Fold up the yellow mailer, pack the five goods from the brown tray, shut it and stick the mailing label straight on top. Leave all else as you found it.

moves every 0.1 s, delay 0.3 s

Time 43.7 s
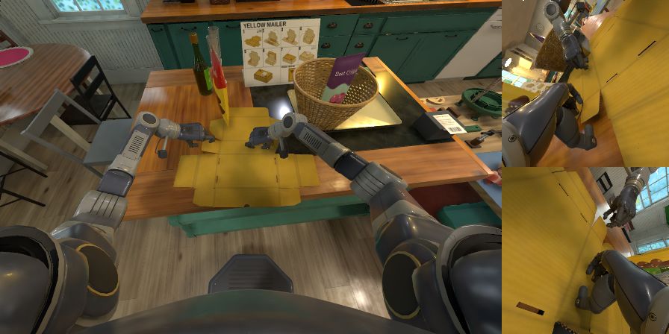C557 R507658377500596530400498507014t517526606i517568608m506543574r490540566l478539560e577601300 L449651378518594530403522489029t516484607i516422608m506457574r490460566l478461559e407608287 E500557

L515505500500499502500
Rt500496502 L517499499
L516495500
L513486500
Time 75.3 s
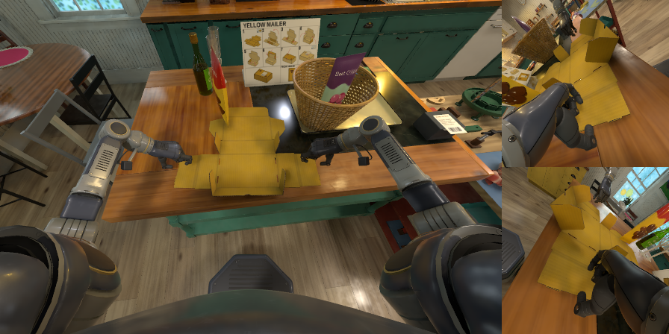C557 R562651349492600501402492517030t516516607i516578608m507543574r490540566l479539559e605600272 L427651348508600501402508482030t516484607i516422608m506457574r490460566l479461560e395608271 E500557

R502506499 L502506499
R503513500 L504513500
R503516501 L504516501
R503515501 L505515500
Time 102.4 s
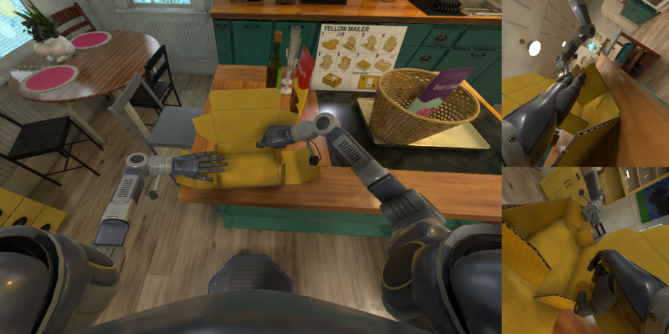C557 R517638363478589540403481488029t516516607i516577608m506544574r490540566l479539560e593605284 L457652344558575533418555518030t556396574i526355595m504348605r482355597l460377585e408622260 E500557

L501513512500500501500i503503504
L501511509
Rt501498500 Li504503504
hold
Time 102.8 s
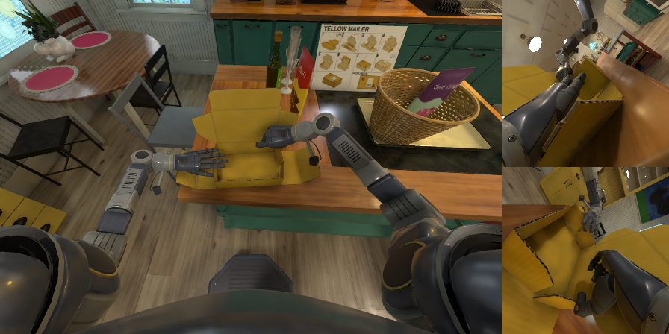C557 R517638363478589540403481488029t516516607i516577608m506544574r490540566l479539560e593605284 L457656350558576530419556516028t556396574i525355594m504351607r482355597l460377585e407619268 E500557

Li505505506
hold
Li501504505r502510510l503503504
Li502504505l504503504
Li504504505r502511510
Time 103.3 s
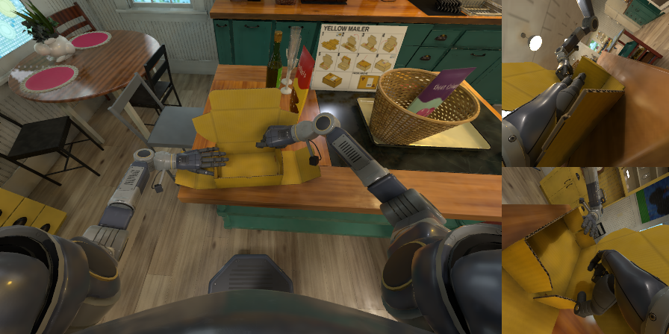C557 R517638362478589540403481488030t516516607i516577608m506544574r490540566l479539560e593605284 L457657351558576530419556515029t556396574i525355595m504350606r482355597l460377585e407619270 E500557

Lr501509507l502503504
Lr501507505l501503504
Lr501505503l501504504
Ll501506506
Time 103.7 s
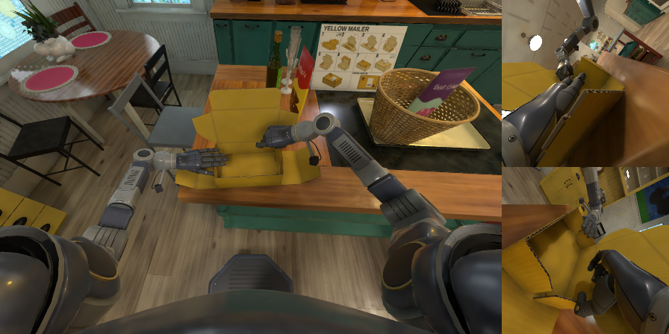C557 R517638362478589540403481488030t516516607i516577608m506544574r490540566l479539560e593605284 L457657351558576530419556515028t556396574i523356596m504350606r484365607l464380589e407619270 E500557

Ll501506505
Ll501505504
Ll501505504
hold
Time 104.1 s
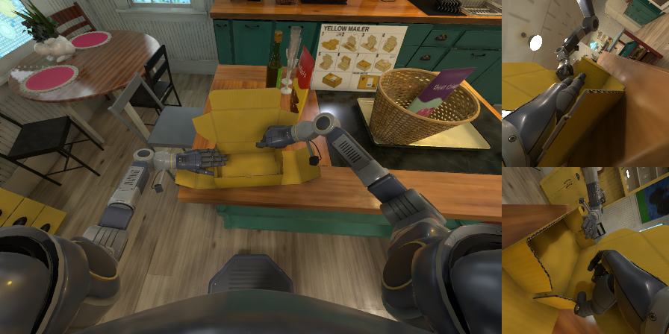C557 R517638362478589540403481488030t516516607i516577608m506544574r490540566l479539560e593605284 L457657351558576530419556515028t556396574i524356597m504350606r485372612l465384594e407619270 E500557

Ll500503502
hold
hold
Ll500500501
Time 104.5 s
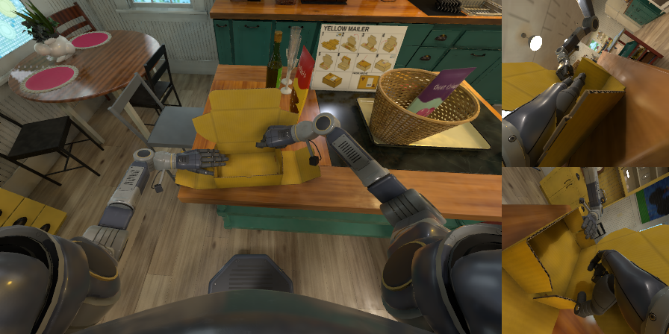C557 R517638362478589540403481488030t516516607i516577608m506544574r490540566l479539560e593605284 L457656351558576530419556515028t556396574i524357597m504350606r485372612l466389597e407619270 E500557

Lr501508505l502504503
Lr501511506l502504503
Ll503506504
Li504503504l503507505
Ll503508505
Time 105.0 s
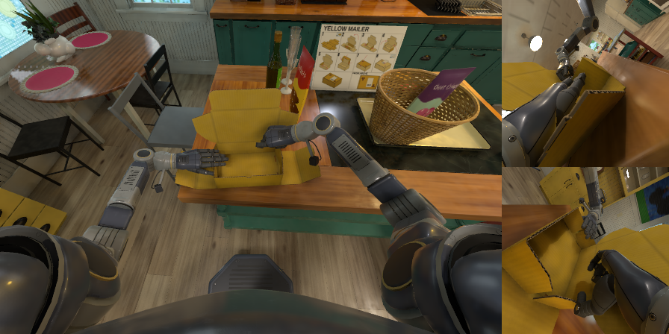C557 R517638362478589540403481488030t516516607i516577608m506544574r490540566l479539560e593605284 L457656351558575530419556515028t556396574i524357597m504350606r486374613l465389597e407619270 E500557

Ll502509505
hold
Ll499504502
Ll497498499
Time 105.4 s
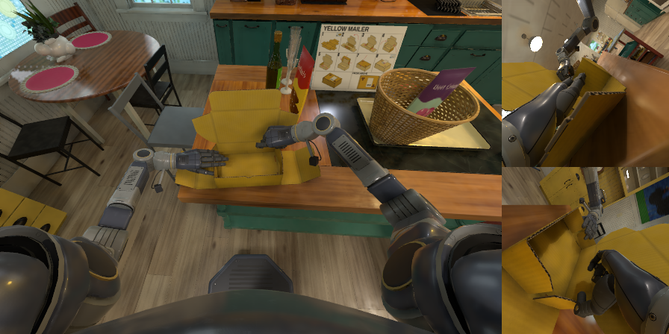C557 R517639362478589540403481488030t516516607i516577608m506544574r490540566l479539560e593606284 L457656352558575531419556515028t556396574i525356597m504350606r486383618l468395602e407619270 E500557

Rt501499501 Ll495496498
hold
Ll498496497
Rt501499500 Ll501496497
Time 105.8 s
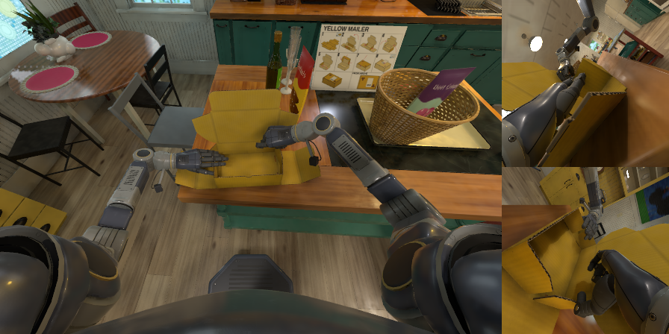C557 R517639362478589540403481488030t516516607i516577608m506544574r490540566l479539560e593606284 L457656352558575531419556515028t556396574i524357598m504350606r486383618l467398604e407619270 E500557

Ll504495497
R500504501 Ll505495497
R500501501500500501500 Ll504496497
R500498500500501502500 L501506498l502499499
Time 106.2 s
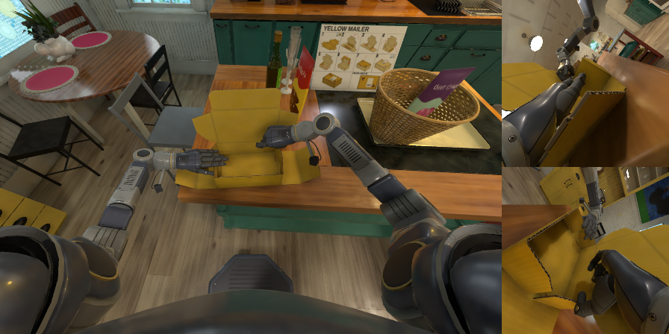C557 R517638363478589540403481488029t516516607i516577608m506544574r490540566l479539560e593605284 L457656351558575530419557515028t556396574i524356597m504350606r486383618l465394601e407619270 E500557

R500495499 Ll501504502
R500496498500501501500 Ll498506504
R500498498 Ll496504503
hold
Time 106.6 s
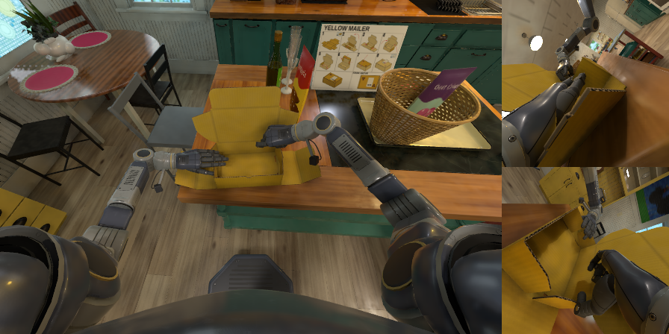C557 R517638362477589540403480489030t516516607i516577608m506544574r490540566l479539560e593605283 L457656351558575530419557515029t556396574i525355596m504350606r486383618l470390598e407619269 E500557

Rt501500500 Ll499500500
Ll501500500
Li503505506
Li502509510r499492496l499499500
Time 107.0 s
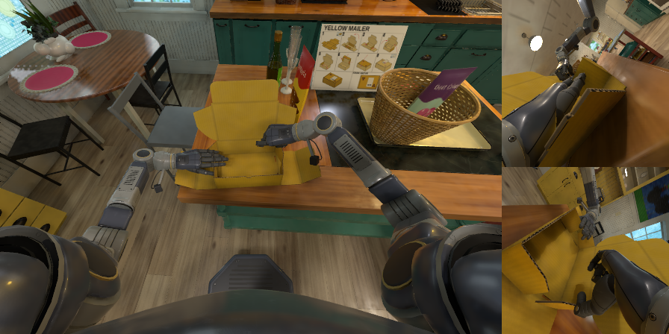C557 R517637362478589541403480490030t516515607i516577608m506544574r490540566l479539560e593605283 L457656351558576530419557515029t556396574i525355596m504350606r486383618l466395601e407619269 E500557

Li502510511r498487493l496495496
Rt501501500 Lr497488493l495497497
Lr498488492l493497497
Lr498489491l497496497
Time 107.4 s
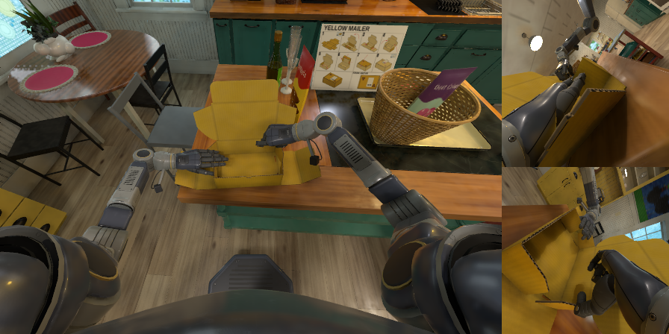C557 R517637362477589541403480490030t516516607i516577608m506544574r490540566l479539560e593605283 L457656351558575530419557515028t556396574i523357598m504350606r486376615l466394601e407619269 E500557

Lr499489490l500496497
Lr499490490l502496497
Ll501496497
Rt502499500
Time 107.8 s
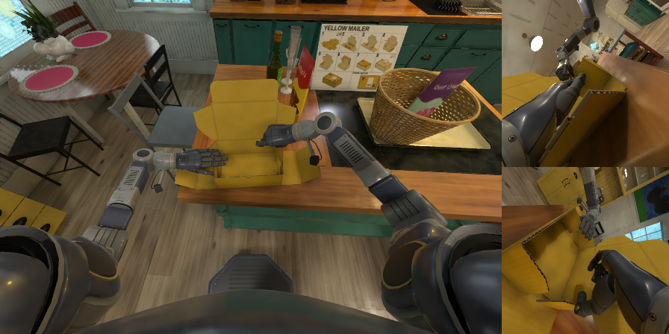C557 R517637362477589541403480490029t516517607i516577608m506544574r490540566l479539560e593605283 L457656351559575530419557515027t556396574i523359600m504350606r483363606l461392600e407619269 E500557

hold
Ll499496497
Ll499496497
Ll499496497
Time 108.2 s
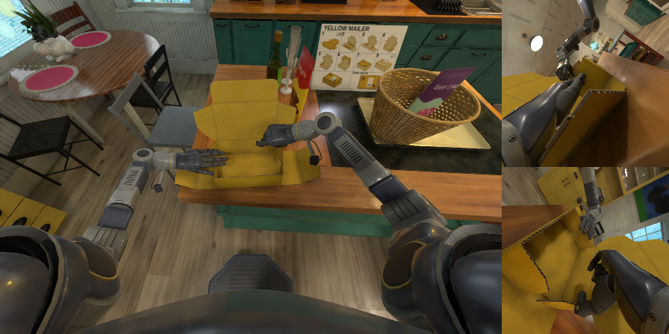C557 R517637362478589541403480490029t516516607i516577608m506544574r490540566l479539560e593605283 L457656351559575530419557515027t556396574i523359600m504350606r482355598l463389597e407619269 E500557

Ll499496497
Ll499496497
Rt501499500 Ll499497496
Ll499497496
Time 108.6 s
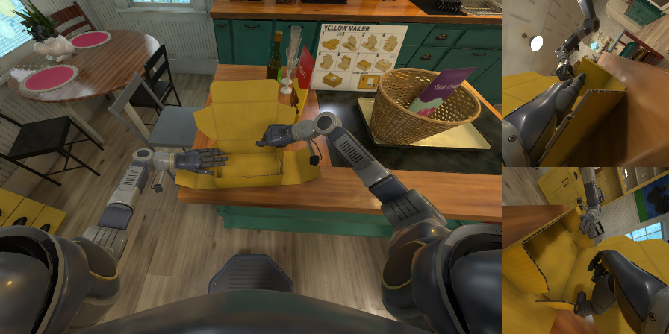C557 R517637362478589541403480490029t516516607i516577608m506544574r490540566l479539560e593605283 L457656351559575530419557515027t556396574i523359600m504350606r482355598l462385594e407619269 E500557

Ll499496495
Ll499495495
R500501499
R500505499t501500500
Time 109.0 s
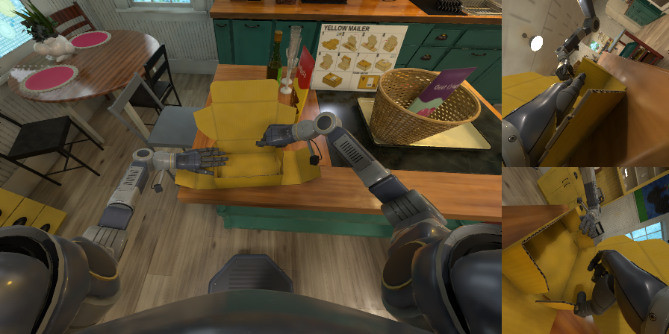C557 R517637362478589541403480490030t516516607i516577608m506544574r490540566l479539560e593605283 L457656351559575530419557515027t556396574i523359600m504350606r482355598l460381589e407619269 E500557

R500508499
R500511500 Ll500500499
R500512502 L501507498500501502500l500499499e497499500
Rt501499500 L501508496497501502500l501500500
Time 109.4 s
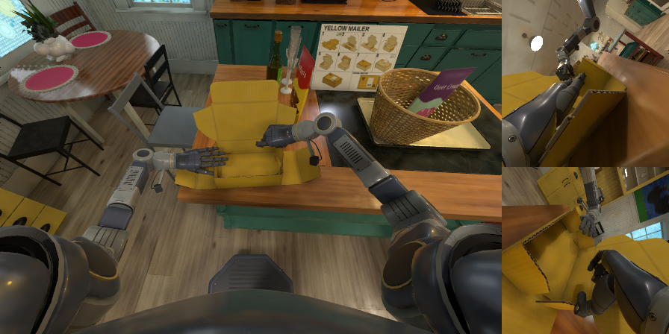C557 R517637362478589541402480490029t516516607i516577608m506544574r490540566l479539560e593606283 L457656351559575530419557515027t556396574i522359600m504350606r482355598l460377585e407619269 E500557

L501508494493501502500
R499507501 L501508492491501502500l500501500
L501508491491501501500
L501508491492501501500
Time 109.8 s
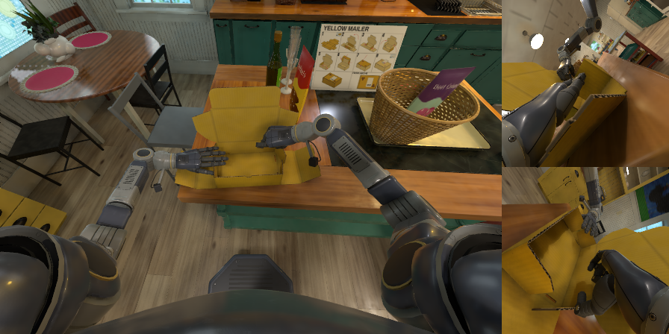C557 R517638362479589541402481490030t516516607i516577608m506544574r490540566l479539560e593606283 L457656350559577526419558512026t556396574i522360601m504350606r482355597l460377585e406618270 E500557

Rt502501500 L501507492493501502500
L501507494496501502500
Ll500500501
hold
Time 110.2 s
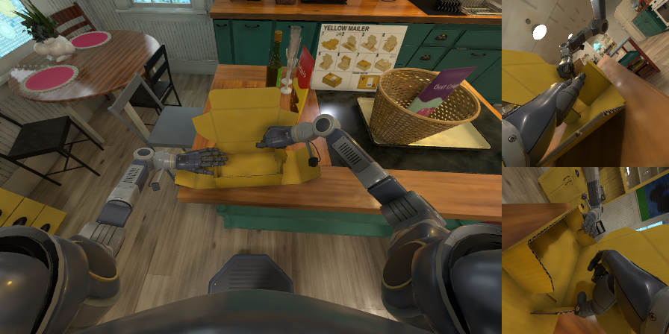C557 R517639362479589541402482490030t515515607i516577608m506544574r490540566l479539560e593606283 L457657347559580513420559502026t556396574i522360601m504350606r482355597l460377585e406617271 E500557

hold
L501506495500501502500
L501506494498501501500
L501506494497501501500l501500500
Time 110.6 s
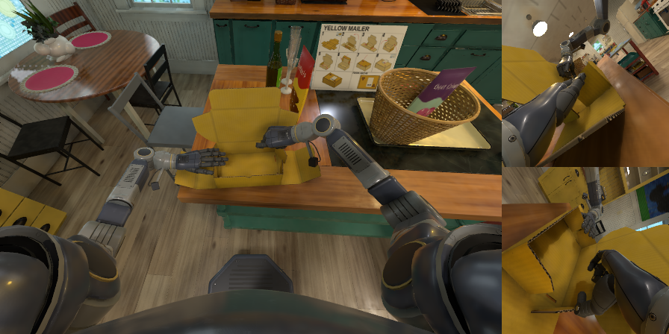C557 R517639362479589541402482491030t516516607i516577608m506544574r490540566l479539560e593606283 L457657347559580512420559501026t556396574i522360601m504350606r482355597l460377585e406617272 E500557

Rt501500500 L501505495497501502500l500500499
R500503501 L501505496498501502500l500500499
R502500501 Li503506505
R502496501 Li503506506l499501501
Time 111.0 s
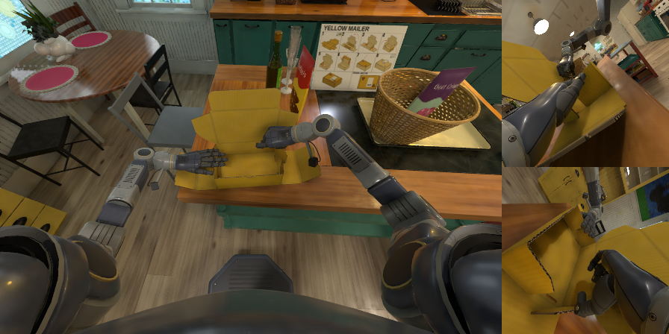C557 R517639362479589541402481490029t516516607i516577608m506544574r490540566l479539560e593606283 L457657346559580508420560499026t556396574i523361602m504350606r482355597l461376584e406617271 E500557

R502494500 Li502506506l499502503
Li502506506l499503504
Li502508507l500503504
R500499499t499500500 Li502508507l501503504
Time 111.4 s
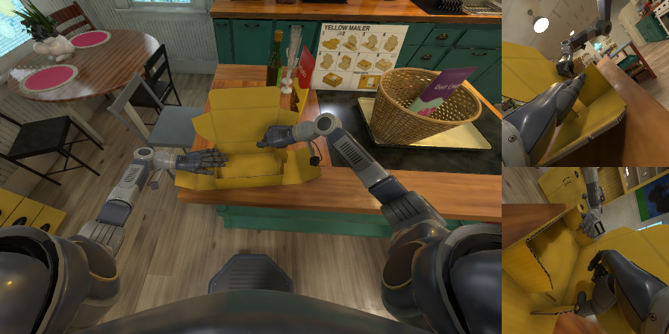C557 R517637362478589540402480490029t516516607i516577608m506544574r490540566l479539560e593606282 L457657345559580507420559498026t556396574i524362603m504350606r482355597l459376583e405617270 E500557

Li502508507l503503504
Li502507506l504503504
Li502508506
R500499499 Li502509507l502502502
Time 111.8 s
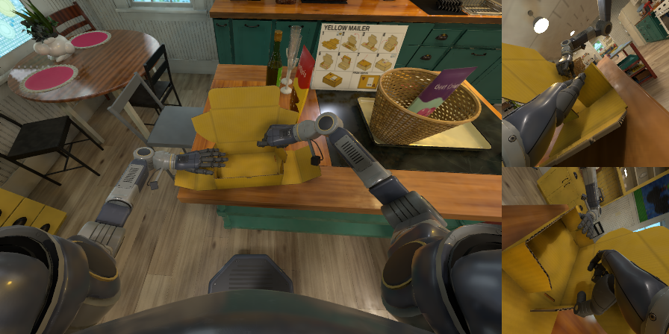C557 R518637362477589541403480490029t516516607i516577608m506544574r490540566l479539560e593606282 L457657345559580507420560498024t556396574i524365606m504350606r482355597l460377585e405617271 E500557

Ll500501501
R500499499 Ll498500500
R500499499 Ll496500500
Ll495500499
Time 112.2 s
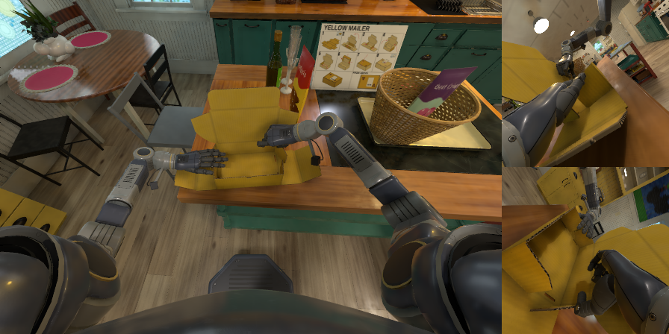C557 R518637362477589541403480490029t516516607i516577608m506544574r490540566l479539560e593606282 L457657345559580507420560498022t556396574i524368608m504350606r482355597l462378586e405617270 E500557

hold
Ll499501501
Ll503502503
R502500499501499499500 Ll506503504
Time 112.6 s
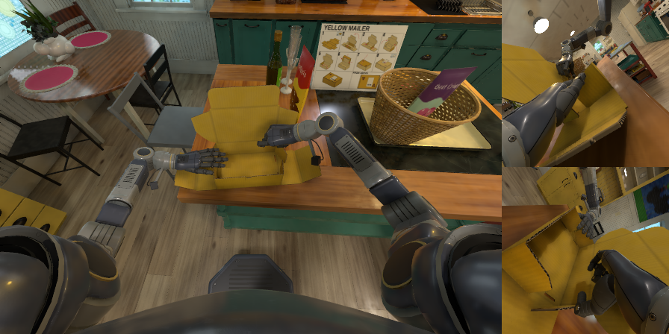C557 R518637362477588541403480490029t516516607i516577608m506544574r490540566l479539560e593606282 L457657345559580507420560498023t556396574i524368608m504350606r482355597l457377584e405617271 E500557

R511499498505496496500e507495498 L501507494l509503505
R521499498510493493500e511495493 L501507493500500501500l509503504
R523501498511493492500e509498491 L501508491
R520505497509494493500e507500491 L501508491499500502500l500502502
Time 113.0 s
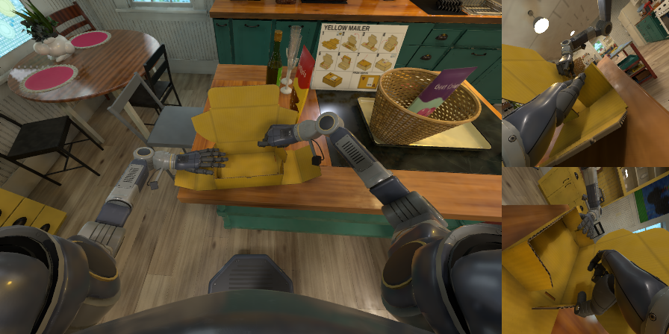C557 R519637362478588542403481488029t516516607i516577608m506544574r490540566l479539560e594606282 L457657345559580507420560498023t556396574i524368608m504350606r482355597l460377585e405617270 E500557

R512512498506496496500e502503493 Ll493500500
R504518499 Ll491499499
R498519498 Ll491499498
R494516496 Ll492502500
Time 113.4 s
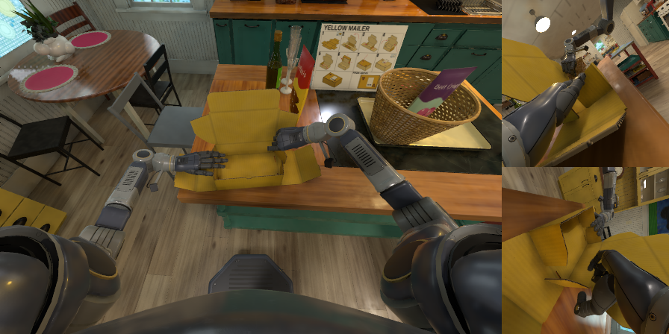C557 R528639361482583553403495476029t516516607i516577608m506544574r490540566l479539560e598605277 L457657344560580507420560496023t556396574i523368608m504350606r482355597l464377586e405618269 E500557

R488509491 Ll493501499
R483502488 Ll498501500
R481499489 Ll505504505
R479499492 L501507495l510506509
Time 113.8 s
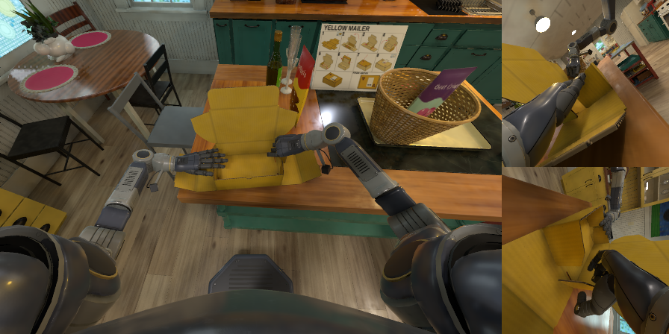C557 R527646360483583553403495476029t516516607i516577608m506544574r490540566l479539560e596608275 L457657344560580507420560496023t556396574i523367608m504350606r482355597l455375582e405618268 E500557

R477500496e495498510 Ll509504507
R477499500 Ll509502504
R478499504 Ll507502504
R479499507 Ll503502503
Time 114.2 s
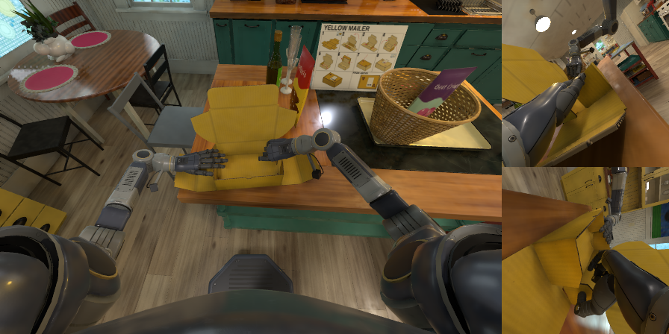C557 R517646356483583553403495476029t516516607i516577608m506544574r490540566l479539560e594610276 L457657344560580507420560496023t556396574i523367608m504349606r482355597l461377585e405618268 E500557

R481499510 Ll497503503
R483499513 Ll492503502
R487500513 Ll491500499
R491500511t501500500 Ll492501499
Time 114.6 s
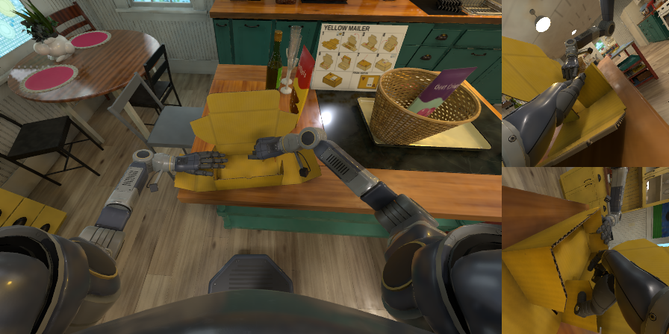C557 R507646360483583553403495476030t516516607i516577608m506544574r490540566l479539560e589608283 L457657343560580507420560496023t556396574i523367608m504349606r482355597l466377586e405618268 E500557

R496499507 Ll493501500
R500499501 Ll496503502
R507500491 Ll502503504
R513499483t499500500 Ll509505507
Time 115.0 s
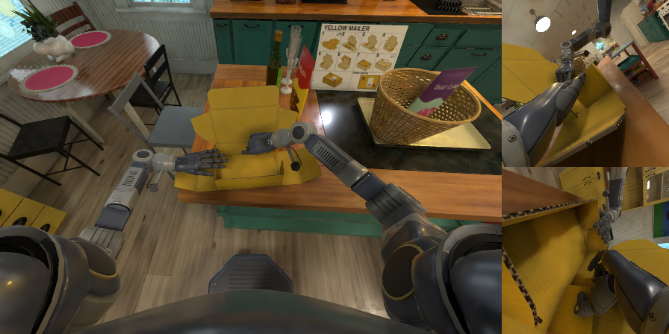C557 R503646365483583553403495476030t517516607i516577608m506544574r490540566l479539560e586607288 L457657343560580507420560496023t556396574i523367608m504349606r482355597l455376583e406618268 E500557

R518496483e515502483 Ll509504507
R521494486 Ll509503505
R521489490 Ll508503504
R519484493 Ll504503504
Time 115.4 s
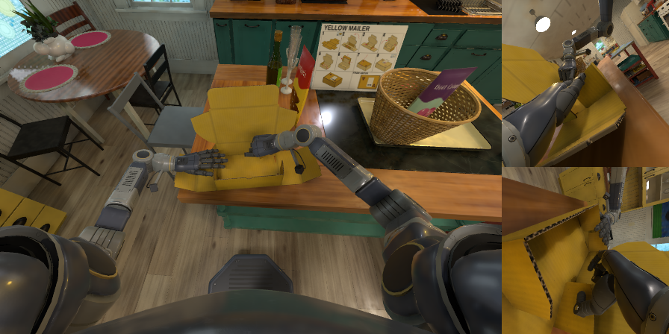C557 R508645359483583553403495476029t516516607i516577608m506544574r490540566l479539560e590608282 L457657343560580507420560496023t556396574i523367608m504349606r482355597l461378586e406618268 E500557

R518478498 Ll497503502
R516477500 Ll492500499
R510485500 Ll491498497
Ll491498496
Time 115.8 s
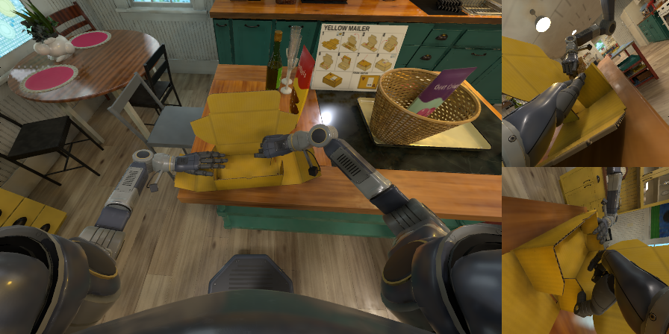C557 R517638357482583553403495476029t516516607i516577608m506544574r490540566l479539560e595607278 L457657344560580507420560496023t556396574i523368609m504349606r482355597l466377585e405618268 E500557

Ll491499496
Ll493499496
Ll497498496
Ll503497496
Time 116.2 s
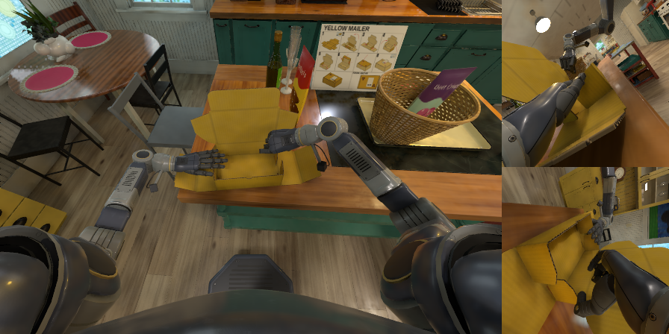C557 R520634357482583553403495476029t516516607i516577608m506544574r490540566l479539560e597606278 L457657344560580508420560496022t556396574i522368609m504349606r482355597l457374581e405618268 E500557

Ll508496496
Ll508499500
Ll509501503
Ll507503506
